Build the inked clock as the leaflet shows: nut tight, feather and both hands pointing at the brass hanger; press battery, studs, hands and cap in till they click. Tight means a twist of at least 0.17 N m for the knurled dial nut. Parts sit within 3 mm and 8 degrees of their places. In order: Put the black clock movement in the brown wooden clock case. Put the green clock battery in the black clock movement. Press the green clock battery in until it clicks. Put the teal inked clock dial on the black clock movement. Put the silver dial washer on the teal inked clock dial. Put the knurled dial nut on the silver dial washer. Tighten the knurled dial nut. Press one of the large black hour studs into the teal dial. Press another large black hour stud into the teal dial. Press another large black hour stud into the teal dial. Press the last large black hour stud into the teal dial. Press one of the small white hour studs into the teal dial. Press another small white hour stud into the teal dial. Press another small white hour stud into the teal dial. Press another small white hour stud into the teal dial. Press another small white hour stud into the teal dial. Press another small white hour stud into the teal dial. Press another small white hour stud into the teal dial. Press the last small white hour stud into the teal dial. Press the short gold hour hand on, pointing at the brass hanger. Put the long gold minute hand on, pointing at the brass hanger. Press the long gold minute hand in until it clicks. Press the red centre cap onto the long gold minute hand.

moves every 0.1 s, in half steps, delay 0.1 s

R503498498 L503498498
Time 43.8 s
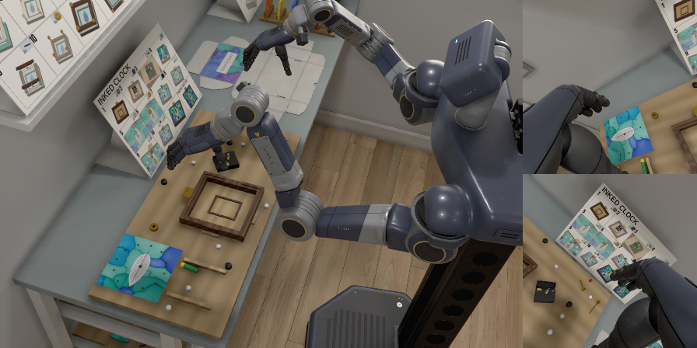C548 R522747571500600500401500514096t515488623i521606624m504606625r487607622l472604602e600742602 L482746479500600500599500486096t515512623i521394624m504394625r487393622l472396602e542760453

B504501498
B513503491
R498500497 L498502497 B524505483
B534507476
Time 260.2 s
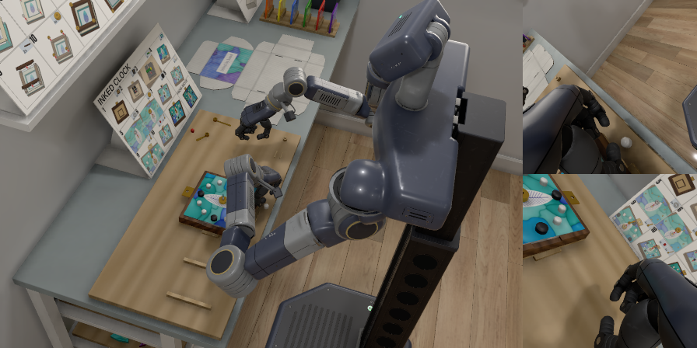C548 R515810565500600500401500486010t517529606i518565608m507543574r490540566l479539560e612786575 L526819515500600500439500421012t517472607i518434608m507457574r490460566l478461559e505768419

hold
hold
hold
R502498499 L499498496
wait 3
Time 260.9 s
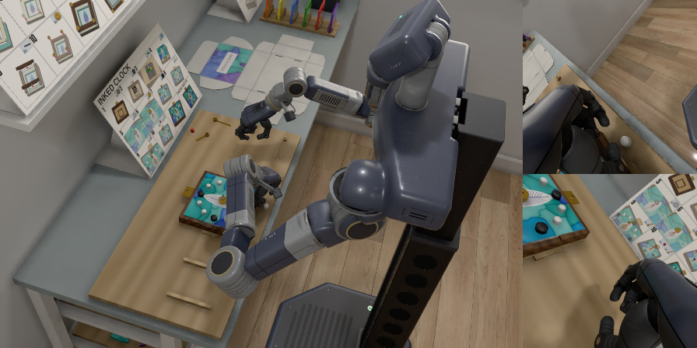C548 R515810565501600500401501486010t517529606i518565608m507543574r490540566l479539560e612786575 L526819514500600500439500421012t517472607i518434608m507457574r490460566l478461559e505768418

L502512499
L502526499e503504501
L502530496
L501530497
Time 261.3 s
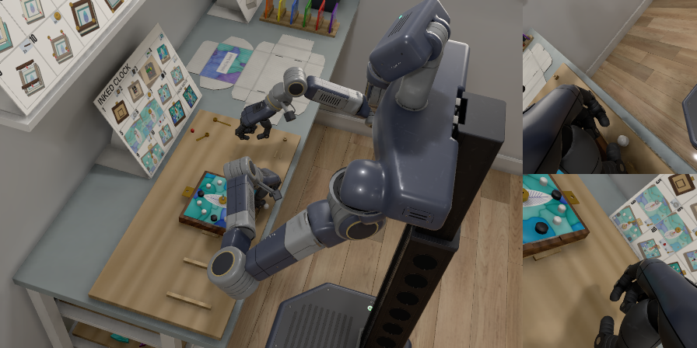C548 R515810565501600500401501486010t517529606i518565608m507543574r490540566l479539560e612786575 L526822514500600500439500421012t517472607i518434608m507457574r490460566l478461559e505769418

L501526497
L499522498
L497514499t498501500
hold
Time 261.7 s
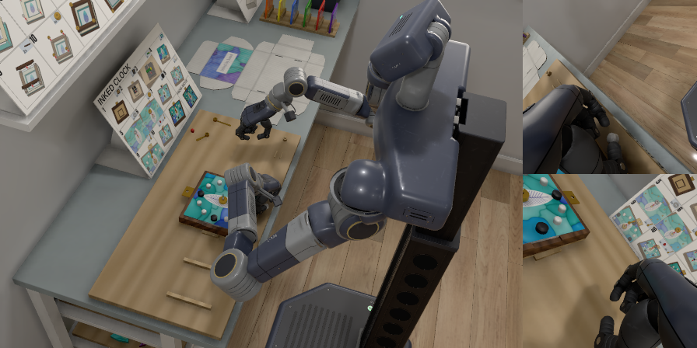C548 R515809565500600500401501486010t517529606i518565608m507543574r490540566l479539560e612786575 L527827514500600501439500421011t519472607i518434608m507457574r490460565l478461559e507771418

Lt497501499r500500501
Lt497500500
Lt498496500i500504500
Li500505500
Lt499496500
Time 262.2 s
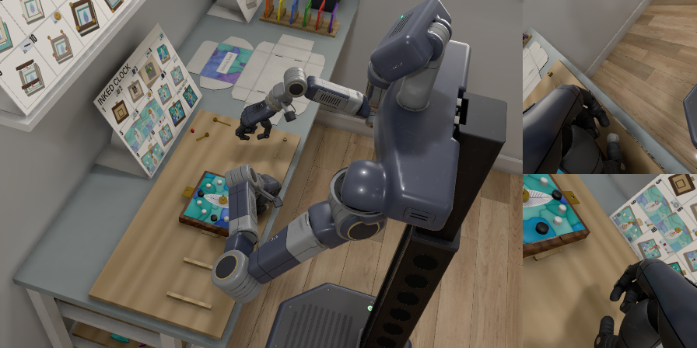C548 R515809564500600500401501486010t517529606i518565608m507543574r490540566l479539560e612786575 L527827514499600502439501420010t519471606i517435608m507457574r490460566l478461559e507771418

Li501505500
Lt499498500i501505500
Lt499498500
Lt499497500
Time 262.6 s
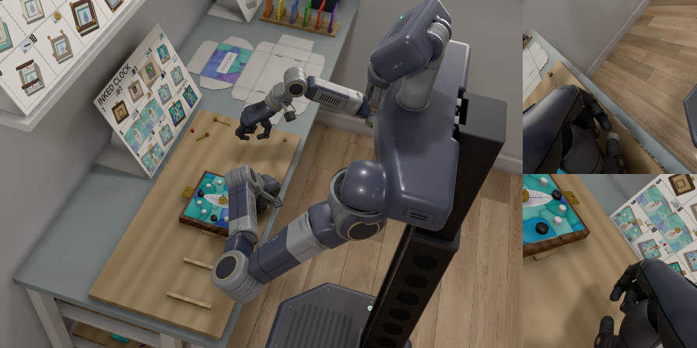C548 R515809565501600500401501486010t517529606i518565608m507543574r490540566l479539560e612786575 L526827514499600502439501421003t519467606i519441608m507457574r490460566l478461559e507771418

Lt499499500i500501500
Lt499498498i500504498m500500499r500499499
Lm500500498r500499498l501500498
Lt500497498i501505498m500500497
Lt500497499r500499498l501499498
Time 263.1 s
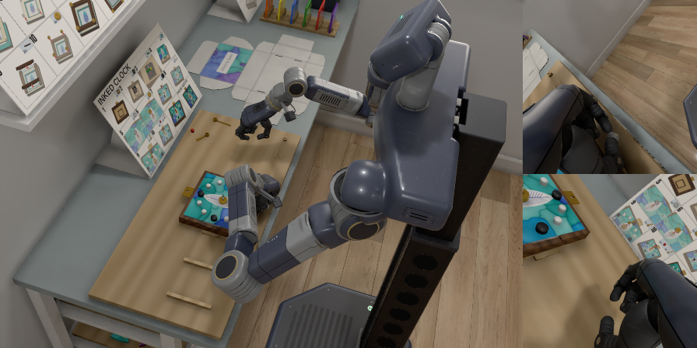C548 R515809565500600500401501486010t517529606i518565608m507543574r490540566l479539560e612786575 L527827514500600502439501421001t518466606i519443607m507457573r490460565l478461559e507771418

Lm500500498
Ll500500499
hold
R500498500t500499500i500501500 L495506496
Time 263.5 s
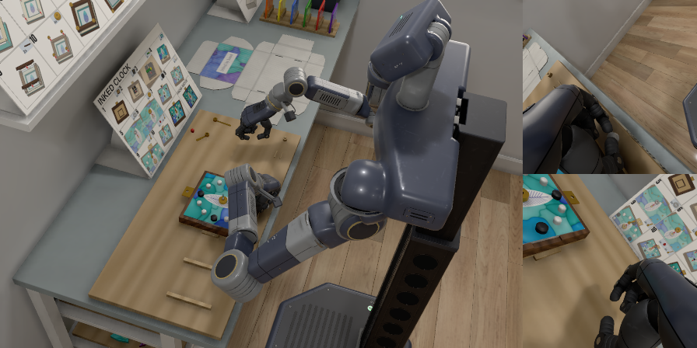C548 R515809565500600500401501486010t517529606i518565608m507543574r490540566l479539560e612786575 L527827514500600502439501421001t518466606i519444607m507457570r490459563l479460557e507771418

R492490503 L495494496
R481484508500498500500 L496476498
R460496520500494500500 L498454497499498498500t499497499m500499499r500500499l501500499
R442510533501492502500 L495442493499492498500t499499502i499497502m500500502r500501503l501501503
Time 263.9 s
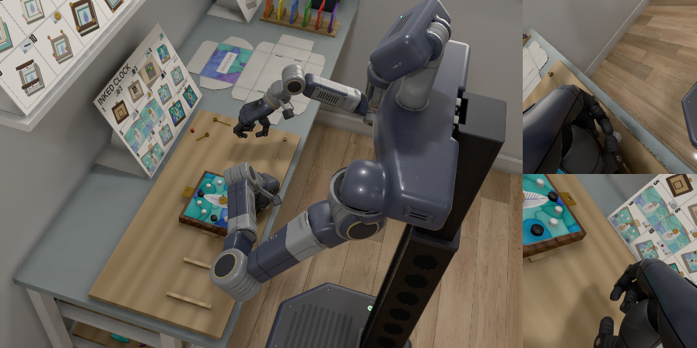C548 R513808566501600500401501486012t517528606i518566608m507543574r490540566l479539560e609785577 L526825514500600501439500421000t519463605i519447606m507457570r490459563l478460557e506770418

R446514530499492503500 L490454490500486500500t499500502m500501503l501501503e490478482
R473506517 L493478490r500500502l500500502e494486487
R495500503 Lm499500502r500500501l500499501
hold
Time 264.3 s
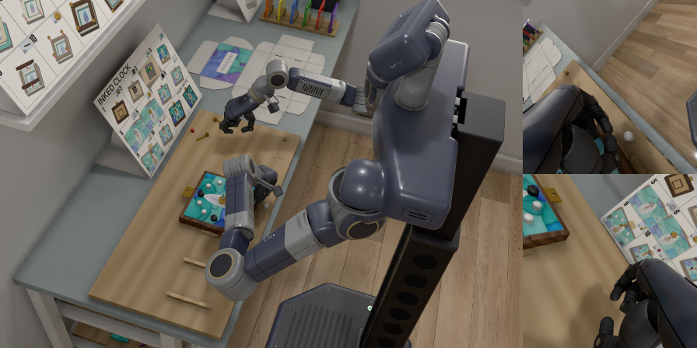C548 R502810572500600500402500481012t517528606i518566608m507543574r490540566l479539560e601782583 L524816513500600500445500417000t517463607i519444608m507458573r490460565l479461559e504766415

R502498499 Lt500501500i500498500m500499501
L502500499502498503500t500509501i499490500
L502502499506496508500t500509500
L504504499509492513500
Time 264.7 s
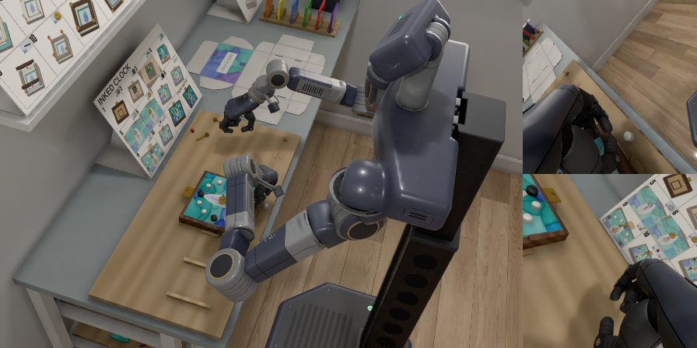C548 R502810572500600500402500481012t517528606i518566608m507543574r490540566l479539560e601782583 L524816513499600501445500416001t517465607i518441608m506457574r490460566l479461560e505766415

L506504498511488519500
L509504499513486525500
L510506500514484527500
L508506502515484529500
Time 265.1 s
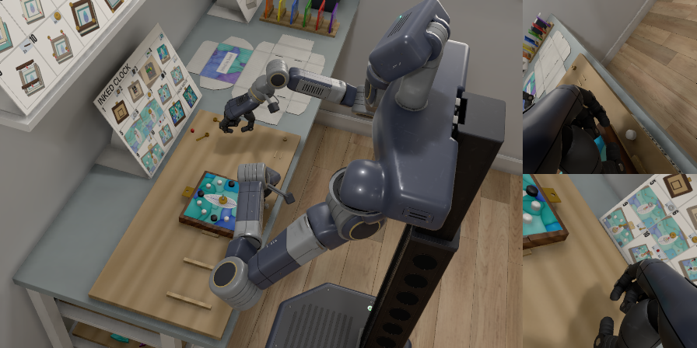C548 R502810572500600500402500481012t517528606i518566608m507543574r490540566l479539560e601782583 L525817513484598508452499412011t517472607i518434608m506457574r490460566l479461560e508769411

L507506500515484529500
L507506500512486528500
L506504501510488525500
L504504502506490520500
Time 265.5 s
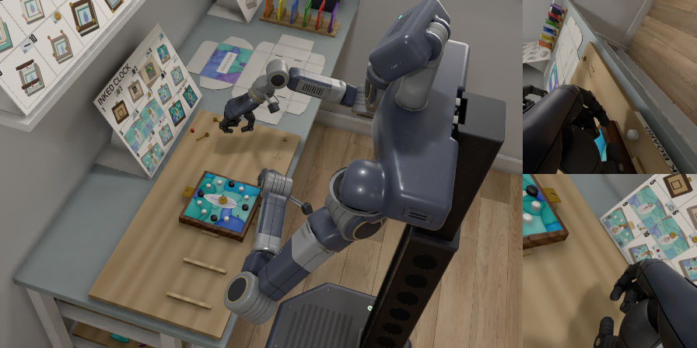C548 R502810572500600500402500481012t517528606i518566608m507543574r490540566l479539560e601782583 L525818514463592515463500407011t517472607i518434608m506457574r490460566l479461560e516777407

L503502501505492514500
L502500499503496508500
L502500499
hold
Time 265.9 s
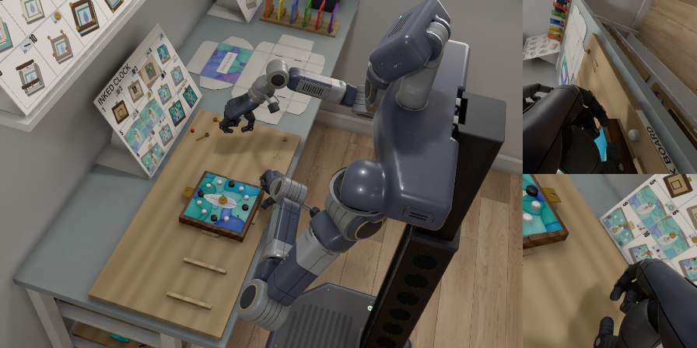C548 R502810572500600500402500481012t517528606i518566608m507543574r490540566l479539560e601782583 L525818514453587516469500405011t517472607i518434608m506457574r490460566l479461560e522782407

hold
L502514499
L502528499
L501530497
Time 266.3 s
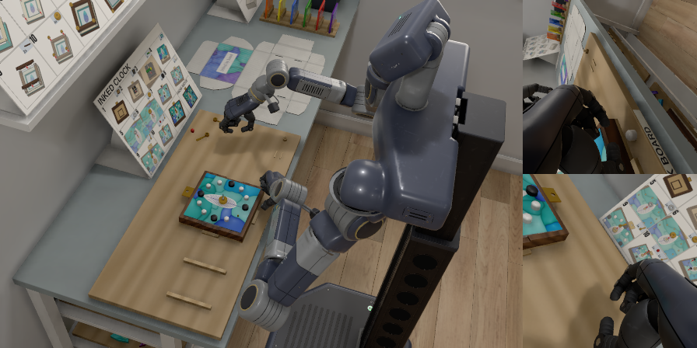C548 R502810572500600500402500481012t517528606i518566608m507543574r490540566l479539560e601782583 L525821514453587516469500405011t517472607i518434608m506457574r490460566l479461560e523783407

L501528497
L502524499
L502518499
L503510498
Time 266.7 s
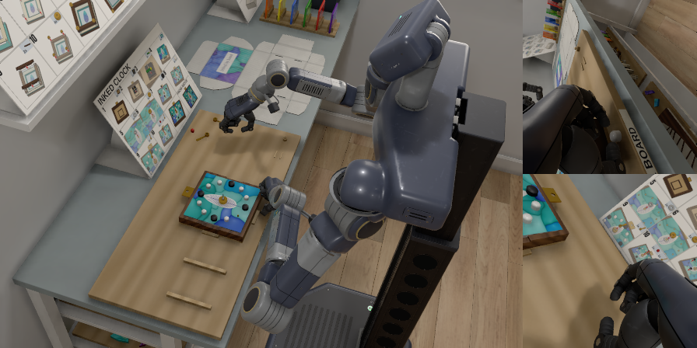C548 R502810572500600500402500481012t517528606i518566608m507543574r490540566l479539560e601782583 L525827514453587516468500405011t517472607i518434608m506457574r490460566l479461560e524783406

hold
L502500499
hold
Lt500496500i500505500
Lt500495500
Li500505500
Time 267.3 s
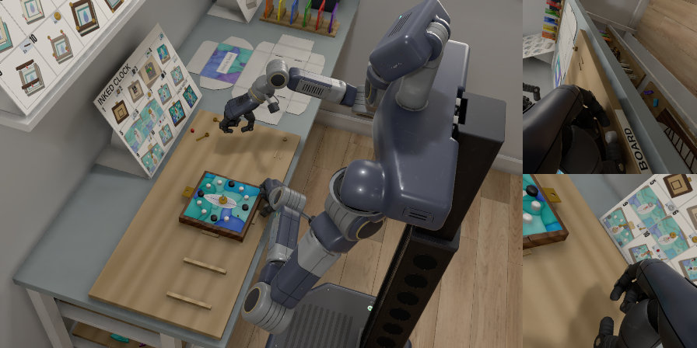C548 R502810572500600500402500481012t517528606i518566608m507543574r490540566l479539560e601782583 L526828514453587516468500405010t517471607i518435608m506457574r490460566l479461560e525784406

Li501506500
Lt500499500
Lt500498500
Lt500500498i500503498
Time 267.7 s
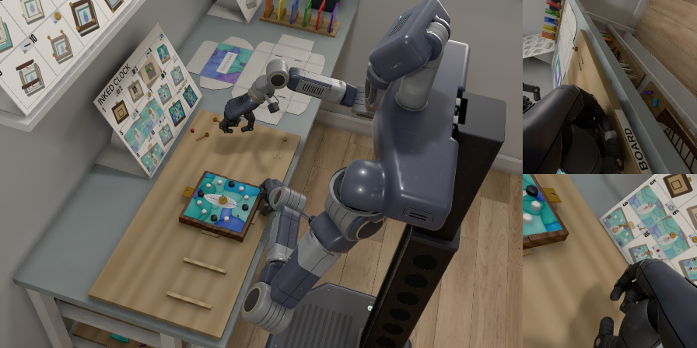C548 R502810572500600500402500481012t517528606i518566608m507543574r490540566l479539560e601782583 L526828514453587516468500405003t517467607i518442609m507457574r490460566l479461560e525784406

Lt501495496i501506496m500500497r500500497l500500498
Lt501491495i502510494
Lt501490495i502510494m500500497r500500497l501500497
Lt501488494i502512493m500500497r500500497
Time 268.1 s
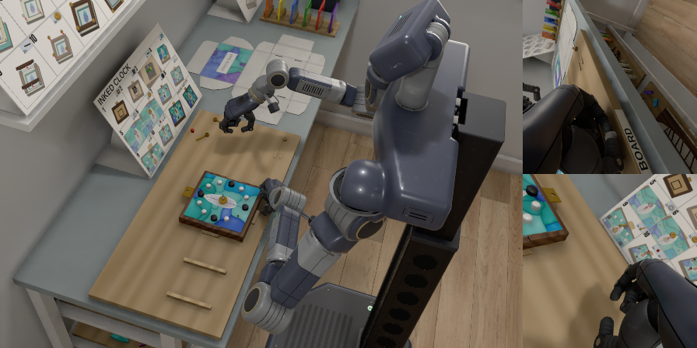C548 R502810572500600500402500481012t517528606i518566608m507543574r490540566l479539560e601782583 L526828514453587516468500405002t518466606i518443608m507456572r490460564l478461558e525784406

Lm500500497l501499498
Lt501492497i502509496m500500497r500500497l500500498
Lt500495498i501507497m500500497l500500498
Lm500500497r500499497l500500498
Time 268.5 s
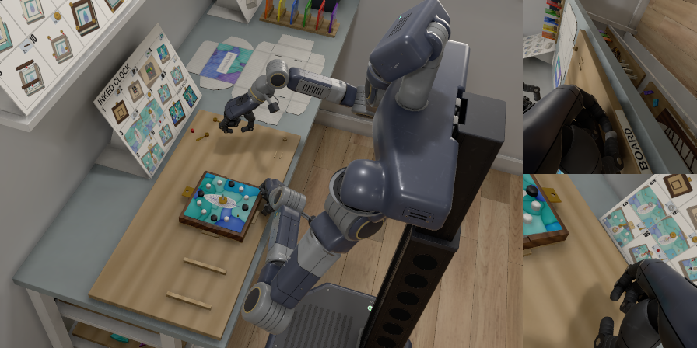C548 R502810572500600500402500481012t517528606i518566608m507543574r490540566l479539560e601782583 L526828514453587516468500405002t518466606i519443608m507456568r490460561l479460555e525784406

L501496497m500500497r500499497l500499498
L501482497t500496498i501506497m500500497l500499498
L501466497m500499498r500499498l500499498
L498454497500496500500i501505497
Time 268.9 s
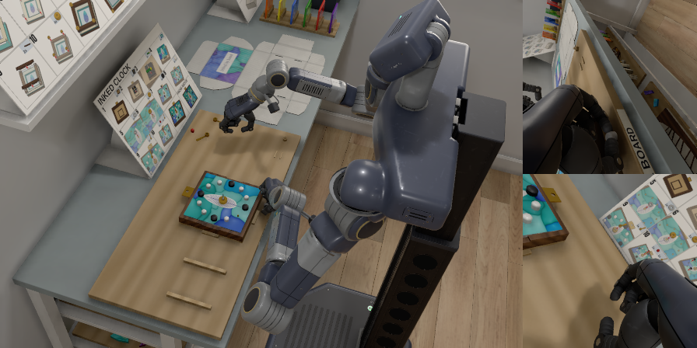C548 R502810572500600500402500481012t517528606i518566608m507543574r490540566l479539560e601782583 L525826514453587516469500405002t518466606i518443609m507456564r490459558l478459553e524783406

L492448491500490500500r500498499
L475456478500472500500t500497498
L457468466500456500500m500500501r500499500
L447482459499446503500t500496498
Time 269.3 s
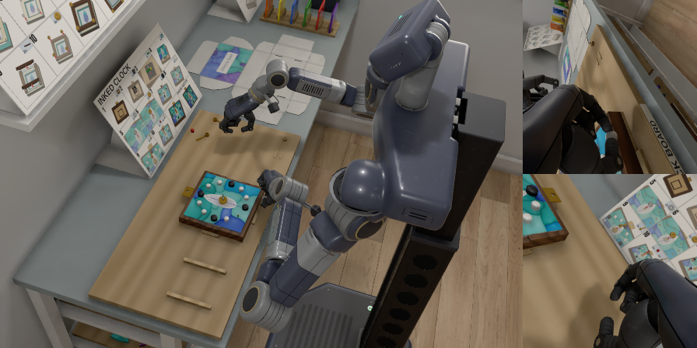C548 R502810572500600500402500481012t517528606i518566608m507543574r490540566l479539560e601782583 L522816512452587511479500402002t518466606i518443609m507455563r490457556l478459551e525784406

L443494457498442501500t500495498i501506496
L447500459500446500500t500494497i501507495m500500499
L453502464498452501500i502508495
L467502474498466501500t501492496i502509495
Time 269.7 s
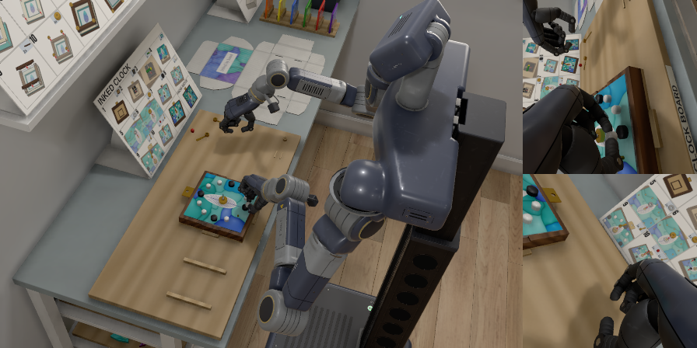C548 R502810572500600500402500481012t517528606i518566608m507543574r490540566l479539560e601782583 L510814502452587490520500402002t518466606i518443608m507455564r490457556l478459551e534790407

L480504482501480502500t501491495i502510494
L490502490501490502500
L498500497498496501500
Lt500492496i502509495m500499500r499500499
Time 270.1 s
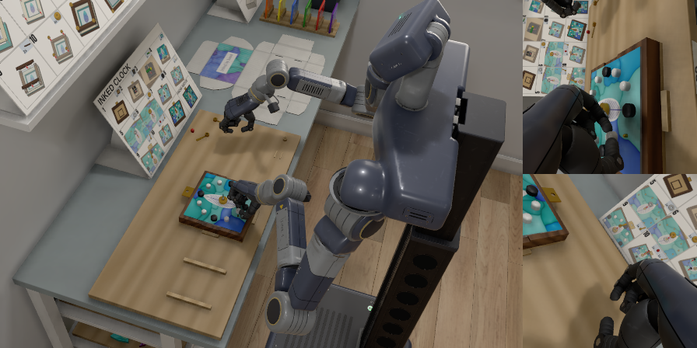C548 R502810572500600500402500481012t517528606i518566608m507543574r490540566l479539560e601782583 L505814498454587482537500407002t518466606i518443608m507456563r490457556l478459551e538792408

Lt499495498i501506497l500499499
L503502498t499496498l500499500
L503508498
L502514499r500500501l501500501
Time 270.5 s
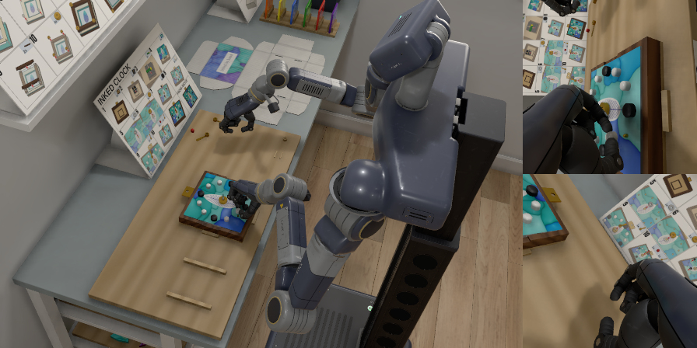C548 R502810572500600500402500481012t517528606i518566608m507543574r490540566l479539560e601782583 L505815498454586481538500407003t518466606i518443609m507455563r489457556l478458551e538792409

L502514499m500501501
L502512499
L502512499
L502510499
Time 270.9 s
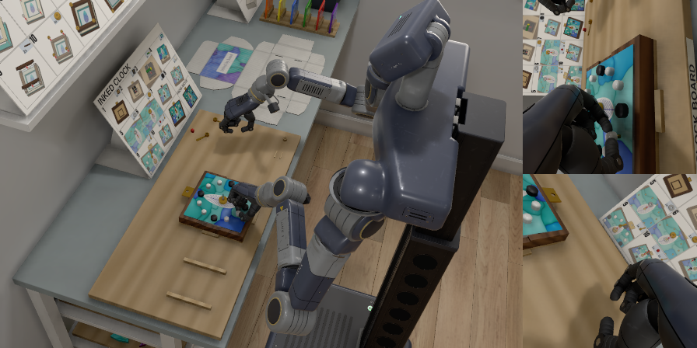C548 R502810572500600500402500481012t517528606i518566608m507543574r490540566l479539560e601782583 L505818498454586481538500407002t518466606i518443609m507455564r490457557l478458552e538792408

L502506499
hold
hold
L502504499l500501500
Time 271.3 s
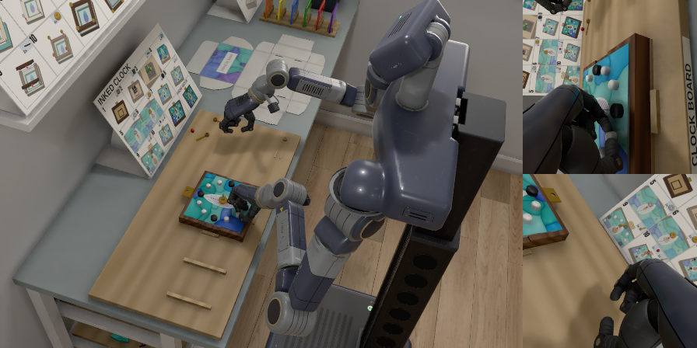C548 R502810572500600500402500481012t517528606i518566608m507543574r490540566l479539560e601782583 L505819498454586481538500407002t517466606i518443609m507456564r490457557l478458552e538792407

L502506499t501495498i502507496
L501510497t501494497i502508495
L501512497t502493497i502509495m500499499l500500499
L501514497t501491496i501510494
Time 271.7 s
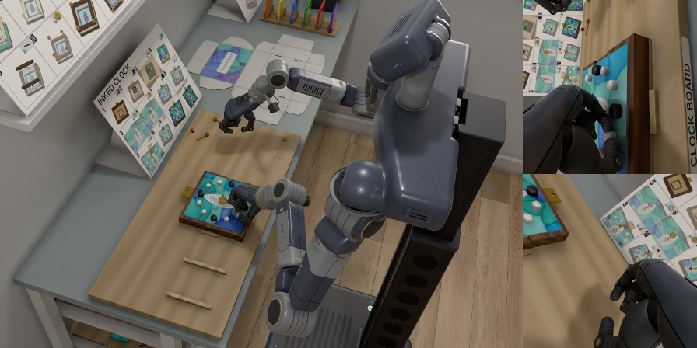C548 R502810572500600500402500481012t517528606i518566608m507543574r490540566l479539560e601782583 L505820498453586481538500407002t517466606i519443608m507456564r490457557l478459552e538792407

L502516499t502490495i502512493r500499499
L501516497t502489495i502513493
Lt503487494i503514493l501499500
hold
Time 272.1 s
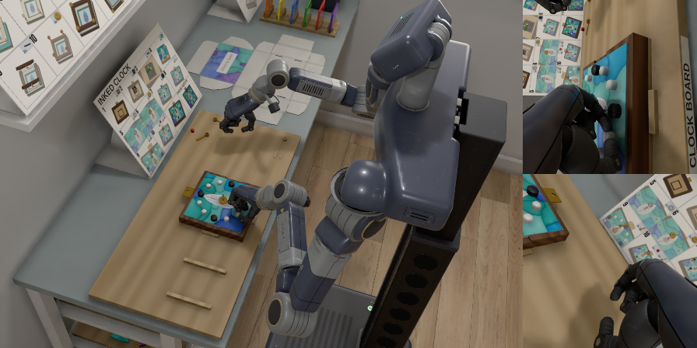C548 R503810572500600500402500481012t517528606i518566608m507543574r490540566l479539560e601782583 L505820498453586481538501408002t516466606i520443607m507455563r490457556l478459551e538791407

Lt503487493
L501516497499500498500
L501518497
L501520497
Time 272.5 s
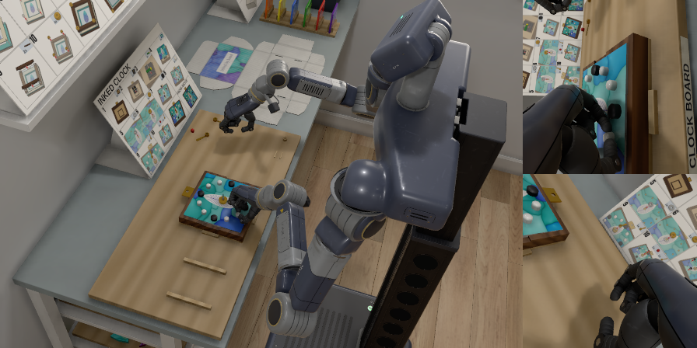C548 R502810572500600500402500481012t517528606i518566608m507543574r490540566l479539560e601782583 L505820498453586482538501407003t516466606i518443607m507455563r490456556l478458551e538791407

L501522497
L501524497
hold
hold
